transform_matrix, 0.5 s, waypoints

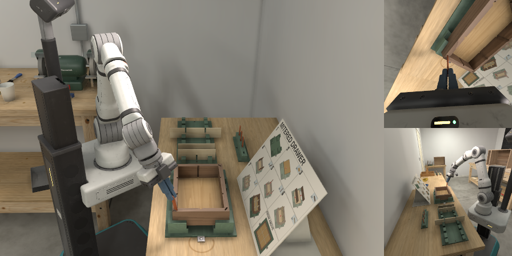R -6 -536 994, 27 -33 -91, 96 12 24, 3. Camera -509 -1266 1717, 55 68 -48, 78 -62 1
matrix: -0.031 0.964 0.265 -0.006 0.936 0.122 -0.331 -0.536 -0.352 0.238 -0.906 0.994; gripper: 0.003

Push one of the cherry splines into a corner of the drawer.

matrix: -0.086 0.984 0.157 0.002 0.910 0.142 -0.390 -0.531 -0.406 0.110 -0.907 0.991; gripper: 0.000
